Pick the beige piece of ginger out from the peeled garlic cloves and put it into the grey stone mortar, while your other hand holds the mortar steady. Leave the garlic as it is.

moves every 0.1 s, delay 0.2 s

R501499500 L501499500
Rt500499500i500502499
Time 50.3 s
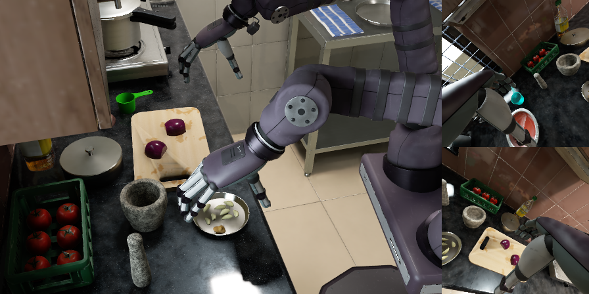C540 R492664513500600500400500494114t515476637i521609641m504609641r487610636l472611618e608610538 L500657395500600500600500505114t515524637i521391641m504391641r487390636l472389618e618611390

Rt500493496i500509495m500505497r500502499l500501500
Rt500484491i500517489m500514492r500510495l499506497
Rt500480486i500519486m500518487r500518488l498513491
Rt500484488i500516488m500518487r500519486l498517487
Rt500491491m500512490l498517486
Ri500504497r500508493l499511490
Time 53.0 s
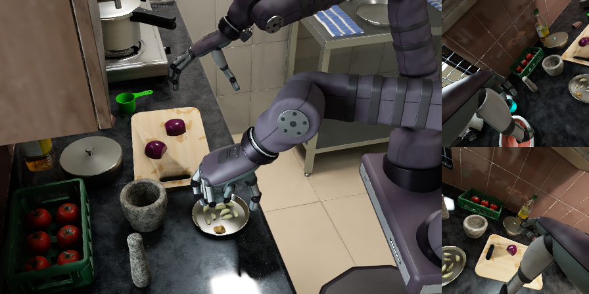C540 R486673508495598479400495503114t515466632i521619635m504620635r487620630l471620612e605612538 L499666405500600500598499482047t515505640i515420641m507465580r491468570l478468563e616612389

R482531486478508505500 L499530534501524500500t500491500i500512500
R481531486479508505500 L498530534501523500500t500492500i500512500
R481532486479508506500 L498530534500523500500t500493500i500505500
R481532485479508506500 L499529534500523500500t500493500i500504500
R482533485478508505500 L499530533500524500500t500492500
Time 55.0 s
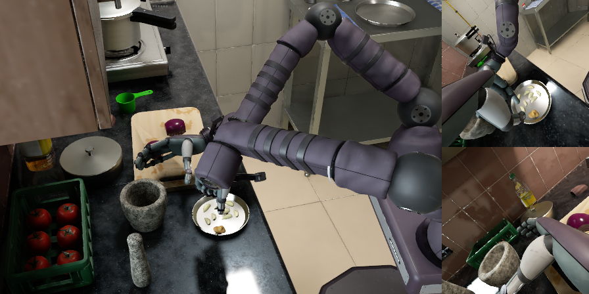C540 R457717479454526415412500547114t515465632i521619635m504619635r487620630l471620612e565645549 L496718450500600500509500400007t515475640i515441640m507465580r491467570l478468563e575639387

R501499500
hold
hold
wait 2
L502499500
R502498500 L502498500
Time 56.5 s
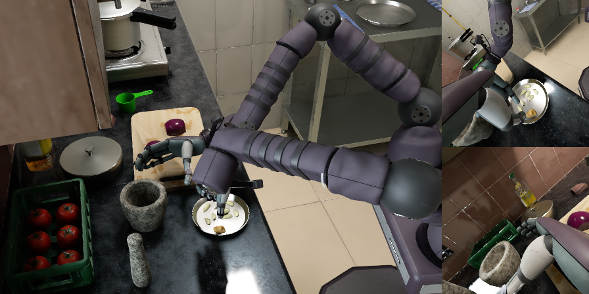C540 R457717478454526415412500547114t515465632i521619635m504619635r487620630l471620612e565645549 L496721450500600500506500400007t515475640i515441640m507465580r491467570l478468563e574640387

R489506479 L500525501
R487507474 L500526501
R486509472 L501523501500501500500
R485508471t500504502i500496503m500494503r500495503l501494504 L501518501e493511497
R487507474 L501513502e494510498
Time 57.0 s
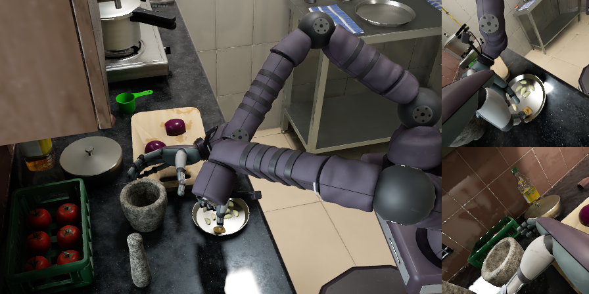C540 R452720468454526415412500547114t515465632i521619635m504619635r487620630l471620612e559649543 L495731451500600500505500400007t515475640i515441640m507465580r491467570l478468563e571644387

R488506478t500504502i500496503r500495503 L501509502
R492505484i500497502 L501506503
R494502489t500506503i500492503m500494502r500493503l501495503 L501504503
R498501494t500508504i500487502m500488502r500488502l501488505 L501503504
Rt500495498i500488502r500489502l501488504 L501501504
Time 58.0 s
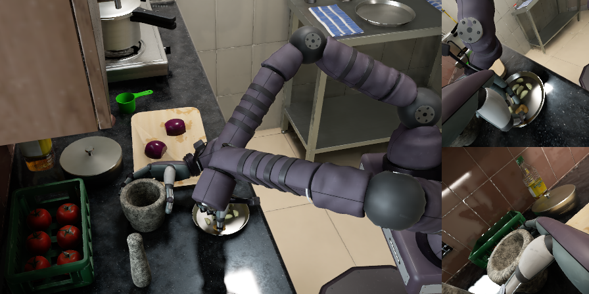C540 R447723460454526415412500547114t515473636i521605641m504604641r487602636l473602621e555654535 L495735453500600500505500400007t515475640i515441640m507465580r491467570l478468563e569647387

Rt499504501m500496500 L500505498
L500504499
Ri500494501
hold
Lt500494500i500504500
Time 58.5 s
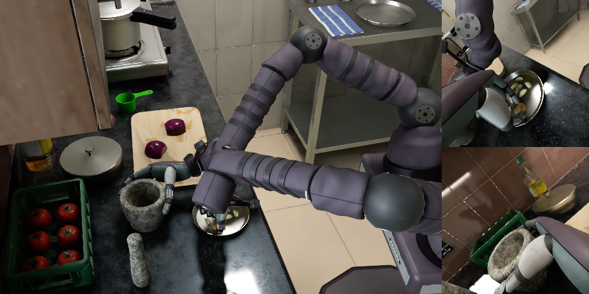C540 R447723460454526415412500547113t515476637i521605641m504604641r487602636l473602621e555654535 L495737453500600500505500400006t515475640i515441640m507465580r491467570l478468563e568647387

hold
Li500505500
Lt500497499i501503499m500500499r500500499l500500499
Lt500493498i501507497m500500497r500500496l500500497
Lm500500496
Rt498501500r501497501 Lt501492498i501507498m500500496r500500496l500500497
Lm500500496r500499496l500500497
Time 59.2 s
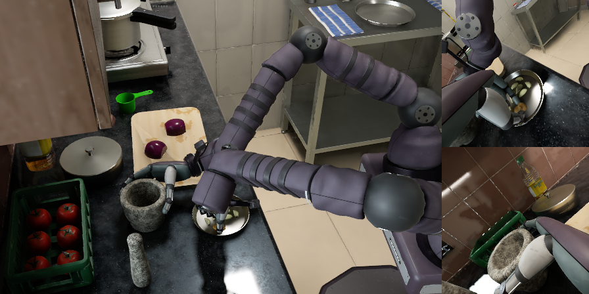C540 R447723460454526415412500547113t515476637i521605641m504604641r487602636l473602621e555654535 L495737453500600500505500400003t515473640i515443640m507465578r491467568l478468561e568647387

hold
Lm500500496r500499497l500499497
Lm500500496r500499497l500499497
hold
Lm500499497r500499498l499499498
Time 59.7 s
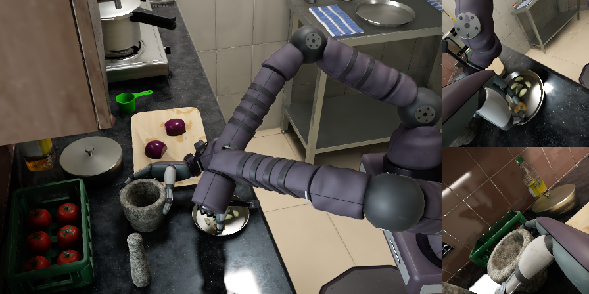C540 R447723460454526415412500547114t514475636i521604641m504603641r488601636l473602621e555654535 L495737453500600500505500400003t515472640i515443641m507465572r491466562l478467557e568647387

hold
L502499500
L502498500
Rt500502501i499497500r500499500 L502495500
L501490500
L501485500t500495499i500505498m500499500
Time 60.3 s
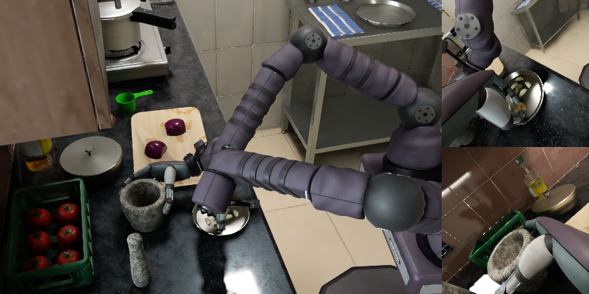C540 R447723460454526415412500547114t514475636i521604641m504603641r488602636l473602621e555654535 L495736453500600500505500400003t515472640i515443641m507464568r491465560l477466554e569647387

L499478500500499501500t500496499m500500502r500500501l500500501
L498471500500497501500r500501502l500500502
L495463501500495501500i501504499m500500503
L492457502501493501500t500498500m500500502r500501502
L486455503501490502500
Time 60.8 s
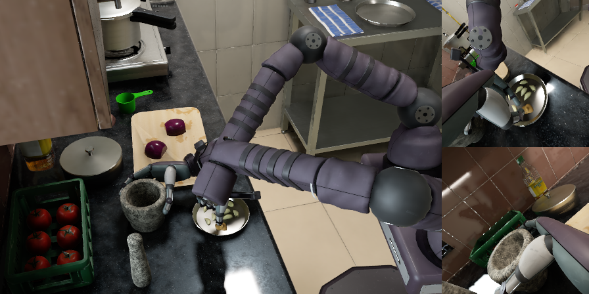C540 R447723460454526415412500547114t514475636i521604641m504603641r488602636l473602621e555654535 L494727453499600500508500400000t515468639i516447639m507464570r491466562l477466556e571643387

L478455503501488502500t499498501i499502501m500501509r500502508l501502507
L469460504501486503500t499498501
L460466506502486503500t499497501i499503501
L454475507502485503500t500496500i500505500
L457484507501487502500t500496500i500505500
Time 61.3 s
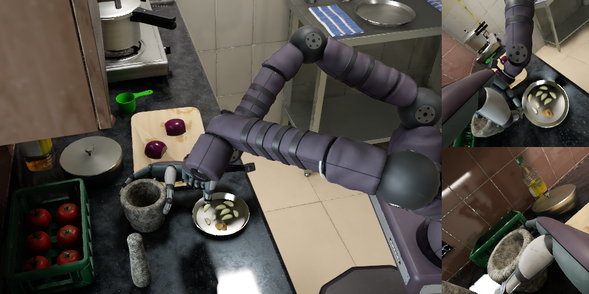C540 R447723460454526415412500547114t514475636i521604641m504603641r488602636l473602621e555654535 L484710454496600501524502403000t515466640i515449641m507465580r491468570l478468563e573639392

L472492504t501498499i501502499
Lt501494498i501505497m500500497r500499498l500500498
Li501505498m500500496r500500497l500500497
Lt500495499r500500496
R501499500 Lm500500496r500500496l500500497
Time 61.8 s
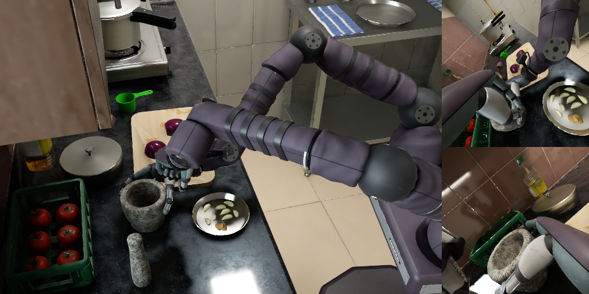C540 R447723460454526415412500547114t514475636i521604641m504603641r488602636l473602621e555654535 L473706456494600502535504406000t515463639i515452640m507465577r491468568l478468561e568642398

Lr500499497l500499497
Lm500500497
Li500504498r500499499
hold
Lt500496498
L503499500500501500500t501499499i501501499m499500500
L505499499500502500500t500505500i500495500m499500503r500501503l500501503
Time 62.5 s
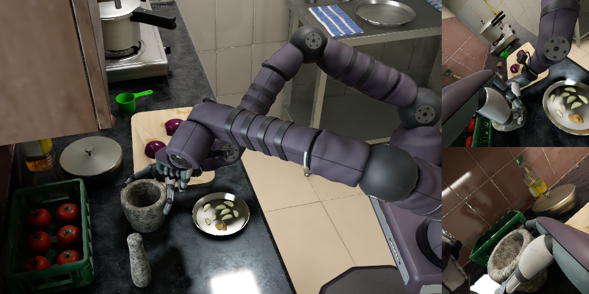C540 R447723460454526415412500547114t514475636i521604640m504603641r488602636l473602621e555654535 L472706456494600502535504406000t515463640i515452641m507465573r491466564l478467557e568642398

L509499499500505499500t500511500i500489500m499499504r500501506l500501505
L514499498500509499500t500512500i500489501m500499504r500501506
L519500497499513499500m500500503
L524501496499516499500t500503500
L527504496499518499500m500501502
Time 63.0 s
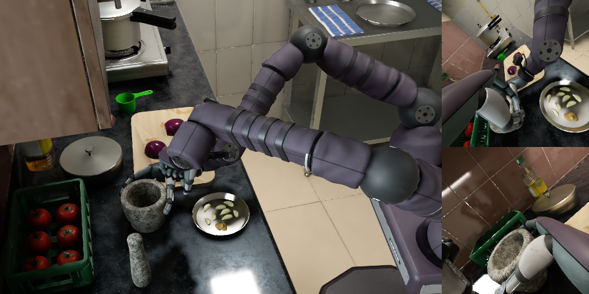C540 R448723460454526415412500547114t514475636i521604640m504603641r488602636l473602621e555654535 L476706455495600502527503404008t515475639i515441641m507464578r491468570l478468562e568642396

L528508496499520498500
L528513496499522498500
L526517497499522498500
L524519497499521498500
L523520497499520498500
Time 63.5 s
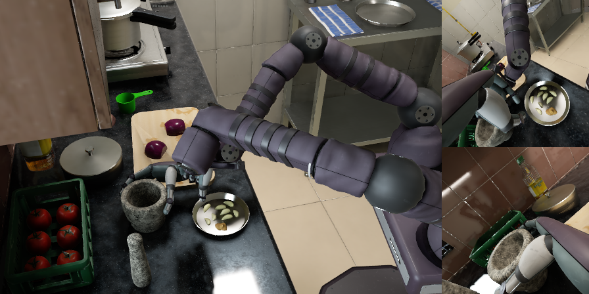C540 R448723460454526415412500547114t514475636i521604640m504603641r488602636l473602621e555654535 L487710454497600501498501400008t515475639i516440641m507465580r491468570l478468562e569643392

L520519498499518498500
L516517498499515498500
L512513499499512499500
L509509499500508499500
L506504499500505500500
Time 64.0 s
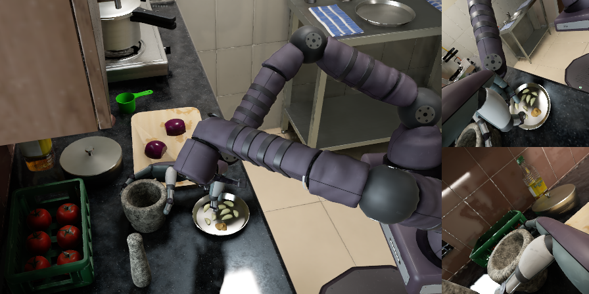C540 R448723460454526415412500547114t514475636i521604640m504603641r488602636l473602621e555654535 L495718453500600500473500404008t515475639i516440641m507465580r491468570l478468562e567647391

hold
L502500500
hold
hold
L501504500500497500500
L500509499500493500500
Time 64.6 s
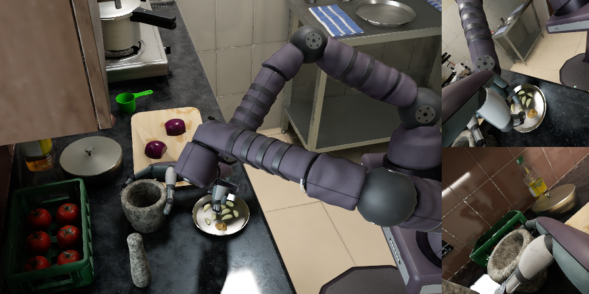C540 R448723460454526415412500547114t514475636i521604640m504603641r488602636l473602621e555654535 L496719453500600500469500405008t515475639i516440641m507465580r491468570l478468562e566648390

L500517499500487500500
Rt499501501i501497501r499499500 L500522499500483500500
L500526499500481500500
L500527499500481500500
L500523499500483500500
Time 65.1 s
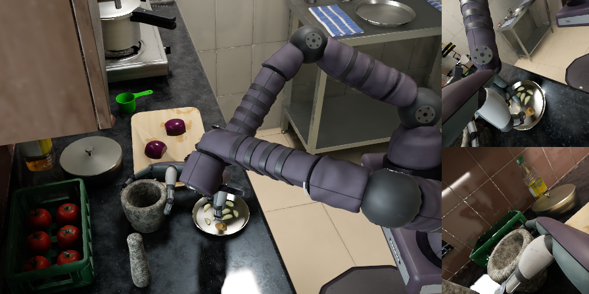C540 R448723460454526415412500547114t514473636i521605641m504604641r487602636l473602621e555654535 L496726452500600500486500401008t515475639i516440641m507465580r491468570l478468562e568647388

L500517499500487500500
L501513500500492500500
L501510501
L501509501
L501508501
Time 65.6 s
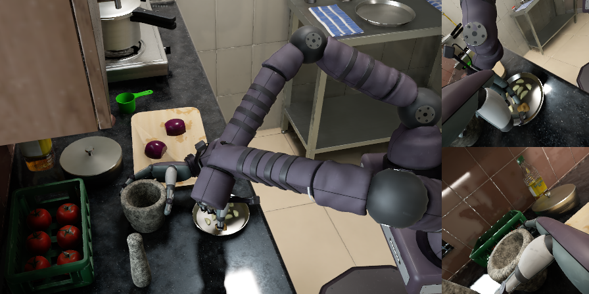C540 R448723459454526415412500547114t514473636i522605641m504604641r487602636l473602621e555654535 L496734452501600500504500400008t515475639i516440641m507465580r491468570l478468562e569646387

L501507501
L501506501
L501504501
L501502500
Li499499500
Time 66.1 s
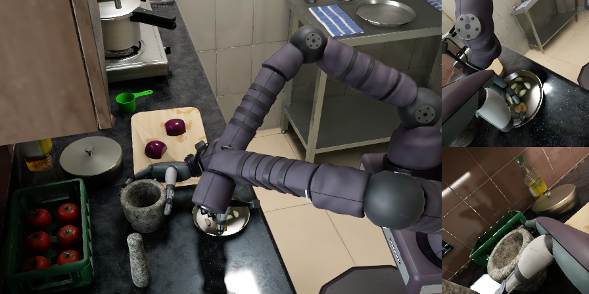C540 R448723460454526415412500547114t514473636i522605641m504604640r487602636l473602621e555654535 L496737453501600500504500400007t515475639i516441641m507465580r491468570l478468562e568647387

Lt500495500i499504500
hold
Rt501504501i499496500m500497501r501498500
Lt500499499i500501499
Lt501495499i501505498m500500498r500500498l500500498
Lt501494498i501506497m500500496r500500496l500500497
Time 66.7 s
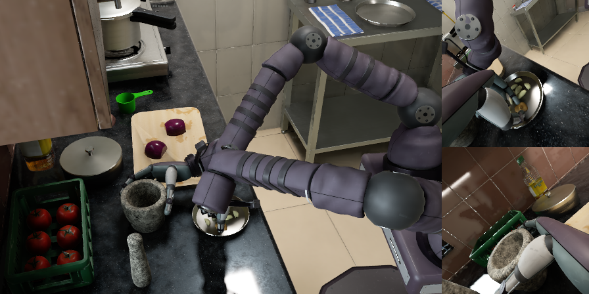C540 R448723460454526415412500547114t514474636i521605640m504604641r487602636l473602621e555654535 L496737453501600500504500400004t515473640i515443641m507465579r491468570l478468562e568647387

Li501507498
Lm500500496r500500496l500500497
Lt500495499m500500496r500499496l500499497
Lm500500496
Lm500500496r500499497l500499497
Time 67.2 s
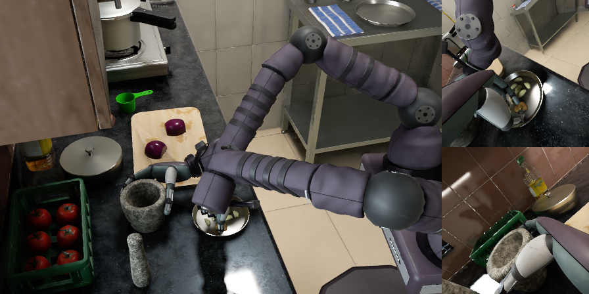C540 R448723460454526415412500547114t514473636i521605640m504604641r488602636l473602621e555654535 L496737453501600500504500400003t515472639i515444640m507465575r491468565l478468558e568647387

Lm500500496r500499497
hold
Lm500499498r500499498l499499498
L501500500
L501498500
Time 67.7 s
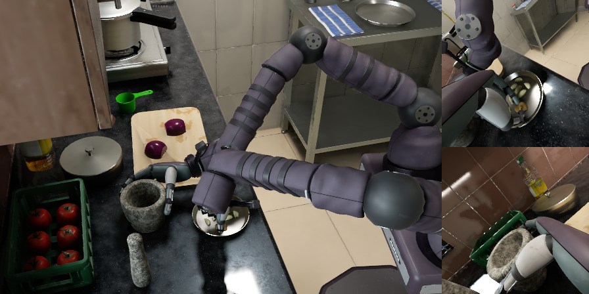C540 R448723459454526415412499547114t514473636i521605640m504604641r488602636l473602621e555654535 L496737453501600500504500400003t515472639i515444640m507464568r491465560l477466554e568647387

L501496500
L501491499
L501485500
L500478500500499501500
L498472501500497501500
L495464501500495501500
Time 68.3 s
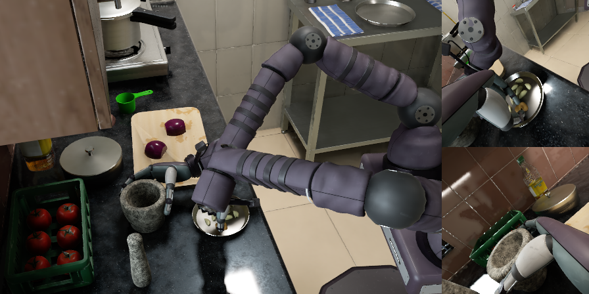C540 R448723459454526415412499547114t514473636i521605640m504604641r488602636l473602621e555654535 L496734453501600500504500400003t515472639i515444640m507464568r491465560l477466553e570645388

L492458501501493501500
L487455502501491502500
L479455503501488502500
L471459505501487502500
L462465505501485503500
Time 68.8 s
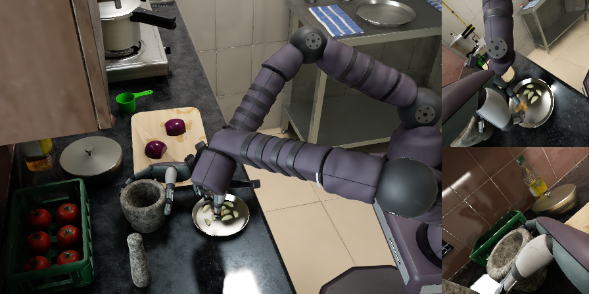C540 R448723459454526415412499547114t514473636i521605640m504604641r488602636l473602621e555654535 L492719453499600501513501401003t515472639i515444640m507464568r491465560l477466553e573639390

L455474507502485503500
L450482508502485503500
L447490508501485503500
L446496508501486503500
L449500507501487503500
